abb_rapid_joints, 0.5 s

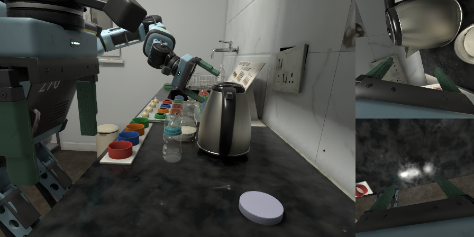R joints 16 106 15 112 106 -88 25, 396 -464 180, 0 0 -100, 0 -100 0, 110. L joints 138 28 -120 117 29 -58 -6, 595 60 181, 85 -25 -46, -32 45 -83, 110. Torso joints 416. Base. Camera 534 -680 276, -5 96 -27, 100 6 3
T_ROB_R: MoveAbsJ [16.0,105.7,14.6,112.4,106.0,-88.2,25.5], vmax, fine, tool0;
T_ROB_R: g_MoveTo 110.0;
T_ROB_L: MoveAbsJ [138.2,28.1,-119.5,117.4,28.6,-58.0,-6.2], vmax, fine, tool0;
T_ROB_L: g_MoveTo 110.0;
Set_torso [416.1];
Set_base [0.0,0.0,0.0];

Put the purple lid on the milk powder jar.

T_ROB_R: MoveAbsJ [16.1,105.7,14.6,112.4,106.0,-88.2,25.5], vmax, fine, tool0;
T_ROB_L: MoveAbsJ [138.5,35.9,-127.9,126.7,1.7,-48.6,-34.5], vmax, fine, tool0;
Set_base [0.1,0.1,0.0];
